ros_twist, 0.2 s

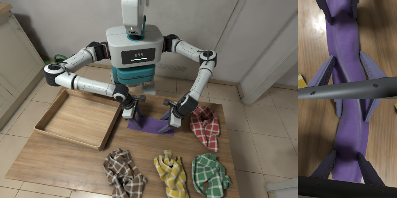R 467 -63 17, 15 33 -93, 91 -41 0, 63. L 520 52 17, -15 -33 -93, -91 41 0, 72. Base. Camera 870 -169 800, -56 20 -80, 26 96 6

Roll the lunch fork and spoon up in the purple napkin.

right_twist: {linear: {x: 0.012, y: -0.004, z: 0.000}, angular: {x: 0.00, y: 0.00, z: 0.00}}
right_gripper: {position: 0.063}
left_twist: {linear: {x: 0.005, y: -0.002, z: 0.000}, angular: {x: 0.00, y: 0.00, z: 0.00}}
left_gripper: {position: 0.072}
cmd_vel: {linear: {x: 0.000, y: 0.000}, angular: {z: 0.00}}
